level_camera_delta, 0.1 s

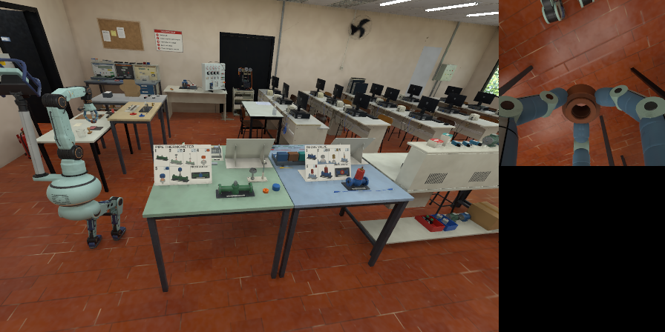R -1331 678 1856, 0 100 0, -69 0 72, 33, tips 0 -25 145, 21 12 145, -21 12 146. Base. Camera 1823, 3 49 87, 100 -7 0

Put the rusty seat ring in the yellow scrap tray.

R500499500500500500485t499524488i475485485m530479478 B533499479
